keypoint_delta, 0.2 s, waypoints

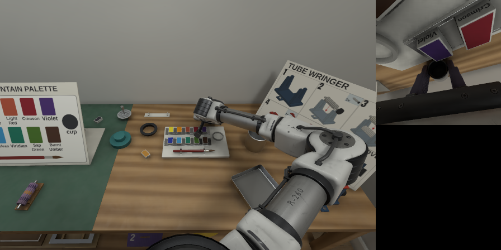R 102 578 611, 20 78 59, -95 1 30, 37. Base. Head 0 45. Camera 598, 0 71 71, 100 0 0

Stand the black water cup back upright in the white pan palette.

R501479500489502504508502496 B500500500
